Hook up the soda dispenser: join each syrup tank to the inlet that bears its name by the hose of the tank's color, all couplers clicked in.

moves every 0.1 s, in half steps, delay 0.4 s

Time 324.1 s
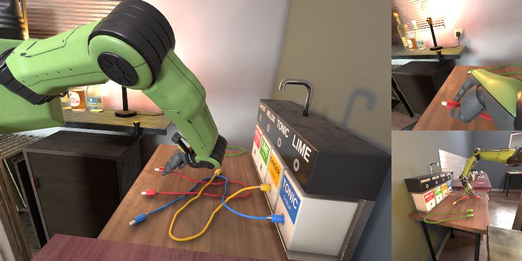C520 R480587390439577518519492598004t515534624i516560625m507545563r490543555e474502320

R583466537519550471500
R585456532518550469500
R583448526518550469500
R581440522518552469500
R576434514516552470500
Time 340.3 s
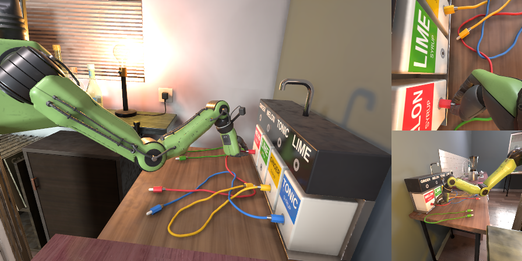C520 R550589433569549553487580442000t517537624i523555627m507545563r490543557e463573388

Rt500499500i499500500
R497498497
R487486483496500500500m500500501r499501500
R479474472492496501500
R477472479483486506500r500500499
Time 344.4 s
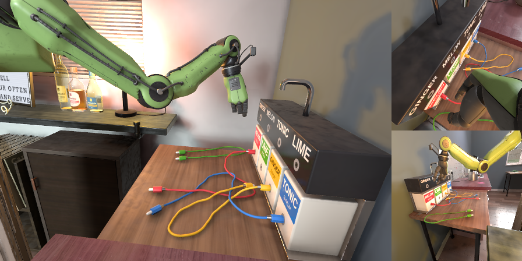C520 R542543431532576556506558419019t515523624i515571625m506544574r490540566e468526390

R500470500e497462499
R498482501e497474499
R498492501
hold
hold
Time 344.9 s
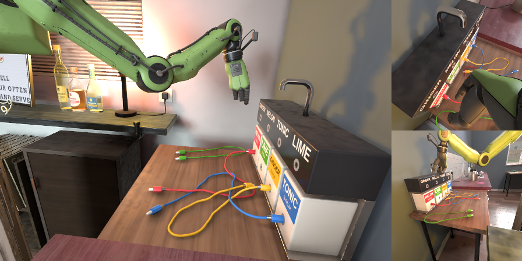C520 R542532431532576556506558419019t515523624i515571625m506544574r490540566e468513390

B500500503
B500500512
B500500528
R500498504 B500500544
B500500558
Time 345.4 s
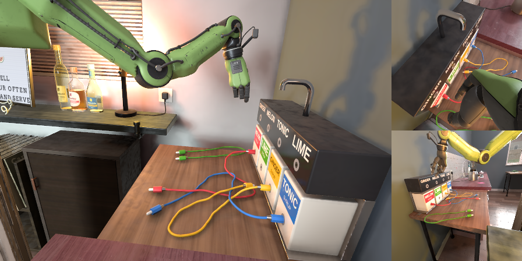C520 R542531431532576556506558419019t515523624i515571625m506544574r490540566e467511390

B500500567
R499500503 B500500573
B500500575
R498498501 B500500575
B500500570
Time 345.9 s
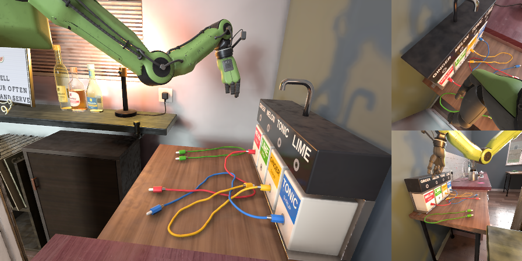C520 R534531455524576560517558420019t515523624i515571625m506544574r490540566e467511402

B500500562
B500500550
R501500497 B500500536
B500500521
R501498497
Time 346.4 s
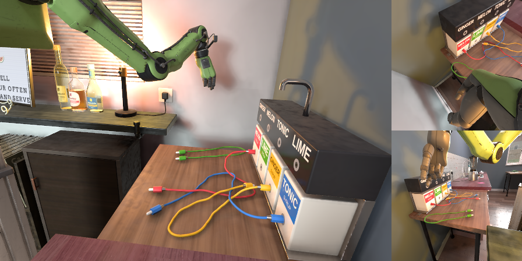C520 R509531500506576565539558428019t515523624i515571625m506544574r490540566e458511433

R501498497
hold
R500500500
hold
hold
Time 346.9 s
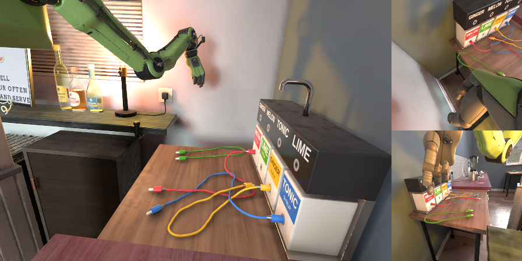C520 R500531510502576565544558431019t515523624i515571625m506544574r490540566e454511439

R505522490491498504500t500503500i500497500
R513548478480494510500t501506499i501494499m500500499r500500499
R526574467473492513500t500502500i500498500m499500500
R538586460471488513500t501507499i501493499m500500499
R548596452473486513500t499498500i499501500m500500501
R555596443475486512500r500500501
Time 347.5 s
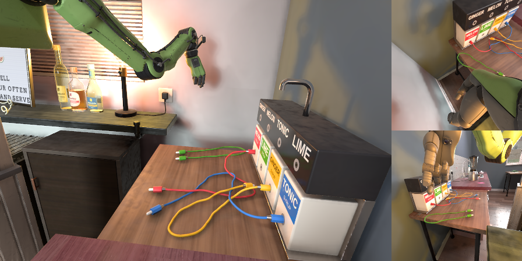C520 R501532509501577563544557430018t515524624i515570625m506544574r490540566e455511439

R551594431476486511500t499496501
R538592421477484513500t500499501
R518586412476486516500
R499578402473488519500
R480568396469490525500
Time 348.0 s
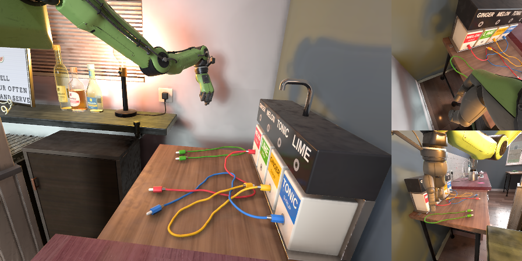C520 R512557496484590540546542422014t515526624i515567625m506544574r490540566e462505438

R468558394468492527500
R457548394467494532500
R450542393466494534500
R445530395466498534500
R442524398465500533500
